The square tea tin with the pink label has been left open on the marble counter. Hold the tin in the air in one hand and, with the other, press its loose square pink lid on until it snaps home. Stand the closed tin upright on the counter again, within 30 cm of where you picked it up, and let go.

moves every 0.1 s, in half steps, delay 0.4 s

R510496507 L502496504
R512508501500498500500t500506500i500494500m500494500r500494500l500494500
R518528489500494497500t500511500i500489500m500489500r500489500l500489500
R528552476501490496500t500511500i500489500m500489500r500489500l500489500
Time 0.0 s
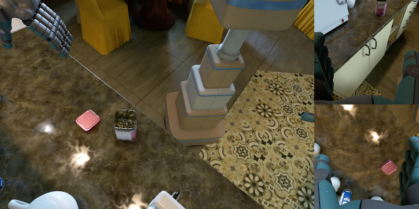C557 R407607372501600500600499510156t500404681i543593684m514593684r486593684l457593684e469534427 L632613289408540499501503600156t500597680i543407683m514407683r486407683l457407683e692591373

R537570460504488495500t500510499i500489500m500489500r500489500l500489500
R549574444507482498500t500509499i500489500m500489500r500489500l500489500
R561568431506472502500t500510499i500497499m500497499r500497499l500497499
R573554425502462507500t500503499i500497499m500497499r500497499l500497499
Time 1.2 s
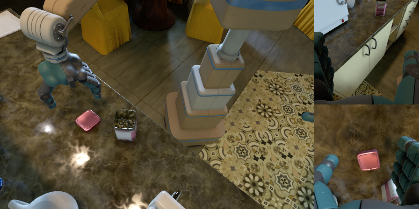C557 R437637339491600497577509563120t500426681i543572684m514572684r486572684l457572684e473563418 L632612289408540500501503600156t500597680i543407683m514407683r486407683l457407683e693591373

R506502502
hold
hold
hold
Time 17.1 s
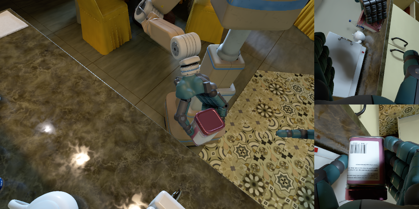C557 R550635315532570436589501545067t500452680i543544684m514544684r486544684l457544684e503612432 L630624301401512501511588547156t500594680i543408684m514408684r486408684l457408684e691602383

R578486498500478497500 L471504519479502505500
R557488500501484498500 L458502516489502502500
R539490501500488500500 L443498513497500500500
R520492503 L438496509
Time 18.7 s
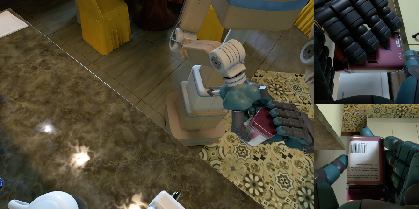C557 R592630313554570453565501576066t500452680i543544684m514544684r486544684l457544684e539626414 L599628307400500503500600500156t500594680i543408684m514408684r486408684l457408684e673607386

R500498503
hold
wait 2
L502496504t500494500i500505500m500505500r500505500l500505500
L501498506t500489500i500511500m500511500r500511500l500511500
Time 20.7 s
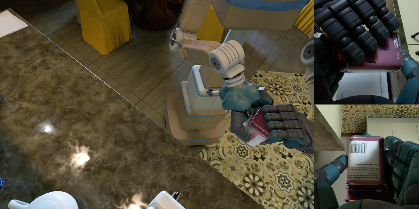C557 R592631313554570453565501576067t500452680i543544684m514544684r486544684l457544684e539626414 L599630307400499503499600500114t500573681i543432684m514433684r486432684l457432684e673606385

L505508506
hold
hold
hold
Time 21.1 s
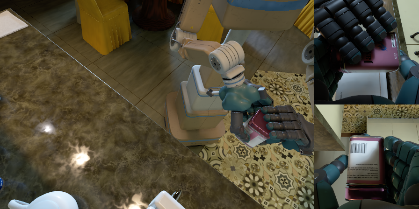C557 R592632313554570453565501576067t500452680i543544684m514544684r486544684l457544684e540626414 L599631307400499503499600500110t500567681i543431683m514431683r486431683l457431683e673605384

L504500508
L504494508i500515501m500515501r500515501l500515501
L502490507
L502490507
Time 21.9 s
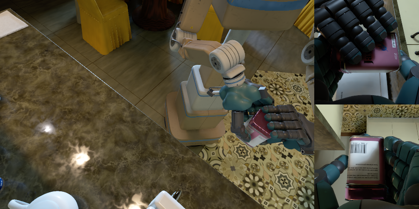C557 R593631313554570453565501576067t500452680i543544684m514544684r486544684l457544684e539626414 L599630307400499503499600500110t500568681i543432683m514432683r486432683l457432683e673606385

Ll500512501
hold
hold
R500496503 Lt500478501
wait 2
Li500511500l500511500
Lm500511500r500511500
Lt500486501i500507500m500507500r500507500l500507500
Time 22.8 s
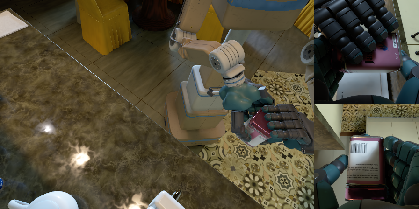C557 R593631313555569453565500576066t500452680i543544684m514544684r486544684l457544684e539626414 L599630307400500503500600500110t500569681i543433684m514433684r486433684l457433684e673606385

Lt500497500i500502500m500502500r500502500l500502500
Lt500501500i500499500m500499500r500499500l500499500
Lt500501500i500499500m500499500r500499500l500499500
Lt500501500i500498500m500498500r500498500l500498500
Lt500502500i500498500m500498500r500497500l500497500
Lt500508500i500493500m500493500r500493500l500493500
Lt500514500i500488500m500488500r500488500l500488500
Lt500513501i500484500m500484500r500484500l500484500
Lt500516500i500487501m500487501r500487501l500487501
Lt500512500i500494501m500494501r500494501l500494501
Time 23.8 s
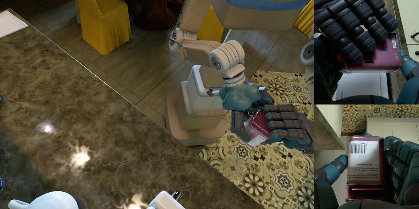C557 R592631312555570453565501576066t500452680i543544684m514544684r486544684l457544684e539626414 L599630308400500503500600500117t500572680i543430684m514430684r486430684l457430684e673607386

Li500494500m500494500r500494500l500494500
Lt500506499i500494499m500494499r500494499l500494499
Lt500503500
Lt500502500
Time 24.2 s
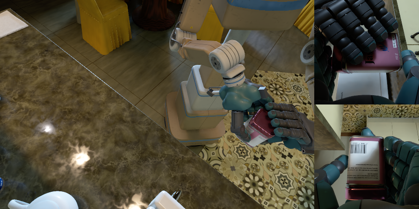C557 R592631312554570453565501576066t500452680i543544684m514544684r486544684l457544684e539626414 L599630308400500503500600500146t500586681i543414684m514414684r486414684l457414684e673607386

hold
hold
hold
L509496504
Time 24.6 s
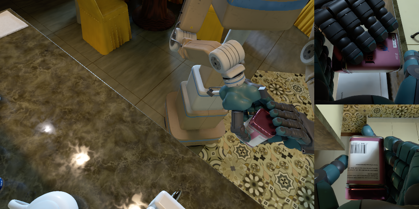C557 R592631313554570453565500576066t500452680i543544684m514544684r486544684l457544684e539626414 L599630308400500503500600500156t500596680i543407683m514407683r486407683l457407683e673607386

L528494503
L550492502
L576492502
R496496502 L593494502
R476500502502496501500 L600494502
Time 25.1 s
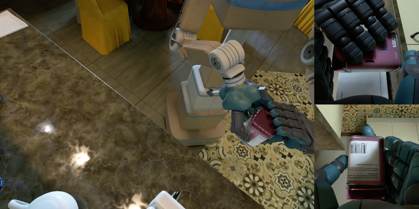C557 R592631313554570453565500576066t500452680i543544684m514544684r486544684l457544684e539626414 L600630308400500503500600500156t500597680i543406683m514406683r486406683l457406683e674607386

R452506501502492501500 L596494501
R427510501502490501500 L587494500
R410512501500490500500 L573494502
R397510501500490500500 L555494503
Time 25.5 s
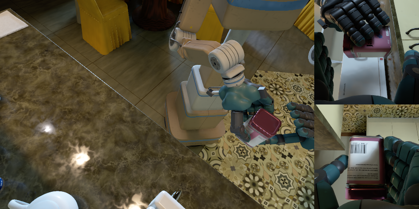C557 R592631313555570454564500577066t500452680i543544684m514544684r486544684l457544684e539625414 L618629307400500503500600500156t500597680i543406683m514406683r486406683l457406683e682607386

R390510503500492500500 L538494506
R390508503497494500500 L518496506
R389508505499494502500
R391506506 L501494506
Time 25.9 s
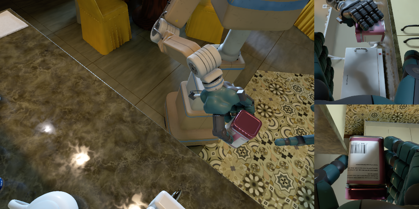C557 R575634312558571459558500581066t500452680i543544684m514544684r486544684l457544684e518618414 L636629306400500503500600500156t500597680i543406683m514406683r486406683l457406683e693603384

R392504507500498500500
R393504510
R392504512499502502500
R390504513499504502500
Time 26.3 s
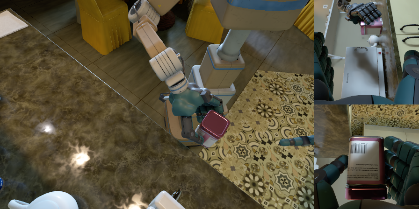C557 R550637312560571462554500584066t500452680i543544684m514544684r486544684l457544684e496603418 L639629306400500503500600500156t500597680i543406683m514406683r486406683l457406683e695601382

R394502516499504502500
R395504517499506502500
R394506519500508500500
R395510521500510500500
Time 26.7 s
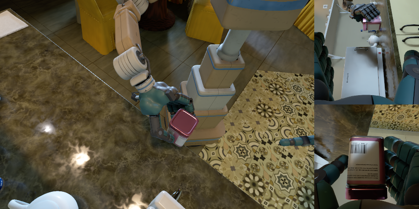C557 R525639314560571462554500584066t500452680i543544684m514544684r486544684l457544684e484589422 L639629306400500503500600500156t500597680i543406683m514406683r486406683l457406683e695601382

R402512522499510502500
R418516524499510502500
R435518521502510501500
R455520517502508501500
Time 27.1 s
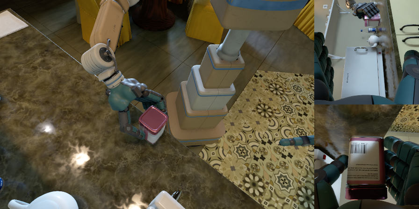C557 R504641316559570460557500582066t500452680i543544684m514544684r486544684l457544684e478580425 L639629306400500503500600500156t500597680i543406683m514406683r486406683l457406683e695601382

R474520511499506502500
R490522507
R496522505
R502520504
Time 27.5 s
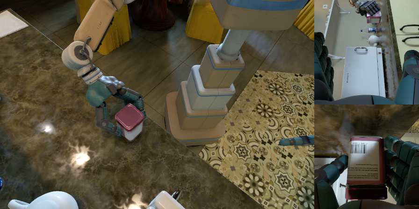C557 R484645320556570456562500578066t500452680i543544684m514544684r486544684l457544684e477578426 L639629306400500503500600500156t500597680i543406683m514406683r486406683l457406683e695601382

R503516502
hold
R501500506
hold
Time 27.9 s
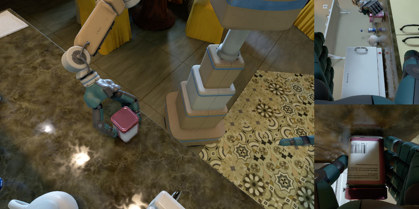C557 R480652321554570454564500577066t500452680i543544684m514544684r486544684l457544684e479581425 L639629306400500503500600500156t500597680i543406683m514406683r486406683l457406683e696601382

hold
hold
hold
L501494506
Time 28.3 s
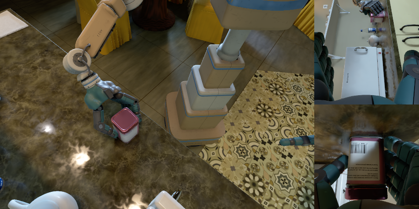C557 R480653321554570454564500576066t500452680i543544684m514544684r486544684l457544683e480583424 L639629306400500503500600500156t500597680i543406683m514406683r486406683l457406683e695601382

L501492508
L501492508
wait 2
Rt500523496m500489498r500489498l500489498
R502502504t500511498i500495499m500495499r500495499l500495499
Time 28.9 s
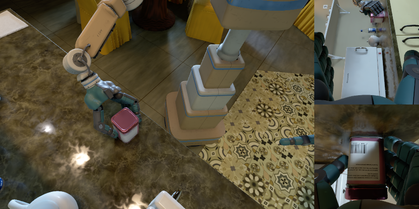C557 R480653321554570454564500577066t500452680i543544684m514544684r486544684l457544684e480583424 L639629307400500503500600500156t500597680i543406683m514406683r486406683l457406683e696601383

Rt500499500i500501500m500501500r500501500l500501500
hold
Rt500499500i500501500m500502500r500502500l500501500
Rt500498500i500502500m500502500r500502500l500502500
Rt500497500i500504500m500504500r500504500l500503500
Rt500490500i500511500m500511500r500511500l500509500
Rt500485501i500518500m500516500r500518500l500514500
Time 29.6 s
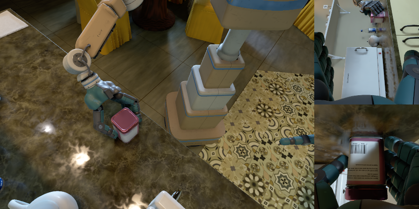C557 R480654321554570454564500576070t500450680i543545683m514545683r486545683l457545683e480583424 L639629307400500503500600500156t500597680i543406683m514406683r486406683l457406683e696602383

Rt500482501i500524499m500518500r500519500l500518500
Rt500481500i500528498m500518500r500518500l500518500
Ri500527497m500513500r500513500l500513500
Ri500522497
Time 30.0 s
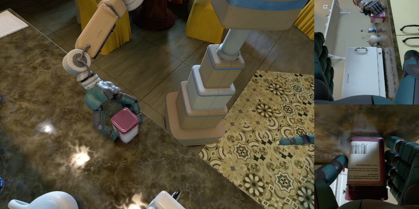C557 R480654321554570454564500577081t500445680i543551683m514551683r486551683l457551683e480583423 L639629307400500503500600500156t500597680i543406683m514406683r486406683l457406683e696602383

Rt500495500i500518497
hold
Ri500513497
hold
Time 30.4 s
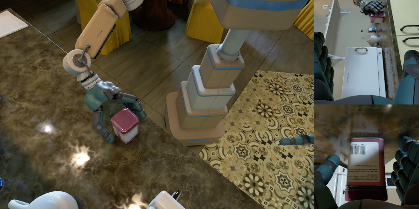C557 R480654321554570454564500576121t500427680i543574683m514574683r486574683l457574683e480583423 L639629307400500503500600500156t500597680i543406683m514406683r486406683l457406683e696602383

R497488510i500512497
R487476518i500511497
R478460523i500502499
R471448529500500500500i500498500
R468440533i500498500
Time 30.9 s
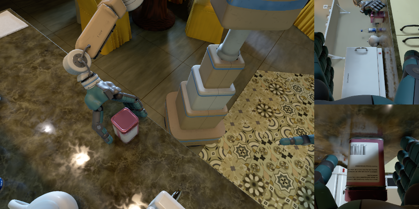C557 R480654321554570454564500576128t500423680i543577683m514577683r486577683l457577683e480583423 L639629307400500503500600500156t500597680i543406683m514406683r486406683l457406683e696602383

R467432535i500498500
R469434532
R471440529
R481452523
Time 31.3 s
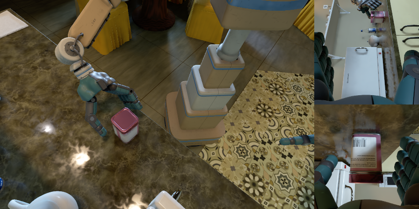C557 R475647325554571454565500576127t500423680i543576683m514576683r486576683l457576683e476576428 L639629307400500503500600500156t500597680i543406683m514406683r486406683l457406683e696602383

R488464516
R494478511
hold
hold
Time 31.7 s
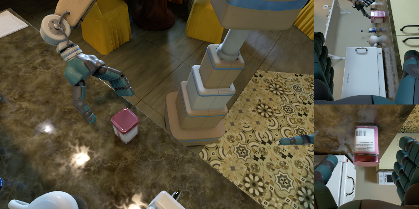C557 R467633332554571454565500576125t500423680i543574683m514574683r486574683l457574683e471563432 L639629307400500503500600500156t500597680i543406683m514406683r486406683l457406683e696602383

hold
hold
hold
R502494507
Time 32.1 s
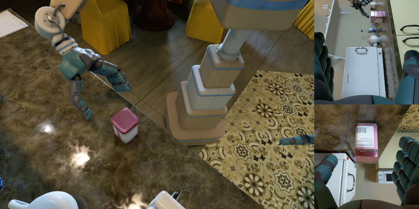C557 R465630334554571454565500576125t500423680i543574683m514574683r486574683l457574683e470558433 L639629307400500503500600500156t500597680i543406683m514406683r486406683l457406683e696602383

hold
hold
hold
hold
R504494505
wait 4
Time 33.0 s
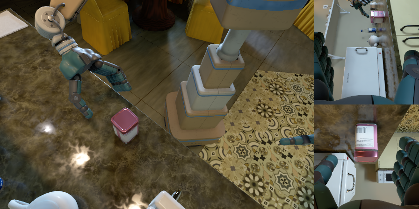C557 R465630334554571454565500576125t500423680i543574683m514574683r486574683l457574683e470558433 L639629307400500503500600500156t500597680i543406683m514406683r486406683l457406683e696602383

hold
hold
hold
hold
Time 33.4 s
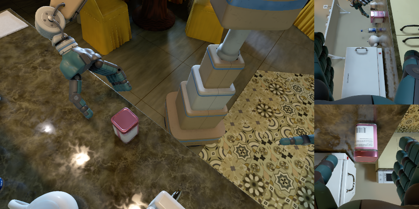C557 R465630334554571454565500576125t500423680i543574683m514574683r486574683l457574683e470557434 L639629307400500503500600500156t500597680i543406683m514406683r486406683l457406683e696602383

hold
hold
hold
hold
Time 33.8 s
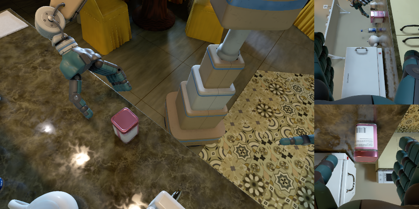C557 R465630334554571454565500576125t500423680i543574683m514574683r486574683l457574683e470557434 L639629307400500503500600500156t500597680i543406683m514406683r486406683l457406683e696602383

done
